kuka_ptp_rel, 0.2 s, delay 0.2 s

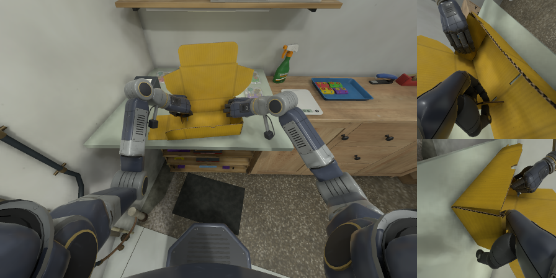R joints 40 52 -61 92 57 -63 -76, 603 -121 46, 72 -9 -69, 0 99 -12, 48, tips 15 22 124, 21 85 125, 4 85 125, -12 85 122, -28 83 109. L joints 12 43 -14 83 43 -92 -74, 587 124 33, 41 5 -91, -15 99 -1, 0, tips 13 -35 106, 20 -49 107, 7 -46 59, -10 -43 56, -22 -41 51. Torso joints 503. Base. Camera 104 0 506, 60 1 -80, 2 -100 0

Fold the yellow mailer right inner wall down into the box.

R: PTP_REL {A1 -0.40, A2 -0.32, A3 -0.23, A4 0.02, A5 -0.64, A6 0.31, A7 0.43}
R: GRIP(38.4)
R: SET_thumb({thumb_x 0.5, thumb_y 7.1, thumb_z -2.0})
R: SET_index({index_x 0.3, index_y -5.9, index_z 0.7})
R: SET_middle({middle_x 0.3, middle_y -3.9, middle_z -0.7})
R: SET_ring({ring_x 0.0, ring_y -1.2, ring_z 0.0})
